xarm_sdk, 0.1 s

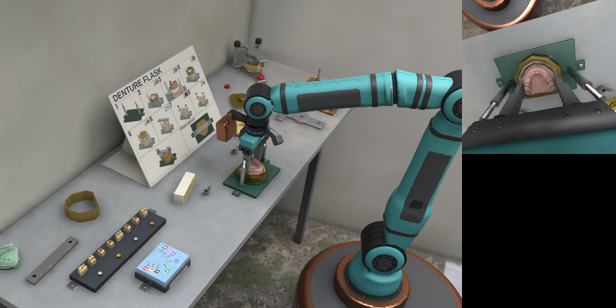R 425 291 53, 0 0 -100, -28 96 0, 62. Camera -508 1388 1142, 55 -59 -59, -69 -72 8
arm.set_servo_cartesian([424.5, 291.2, 53.2, -179.7, -0.1, -163.6])
arm.set_gripper_position(476)

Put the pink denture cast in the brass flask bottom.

arm.set_servo_cartesian([424.3, 291.1, 51.2, -179.7, -0.2, -163.6])
arm.set_gripper_position(568)
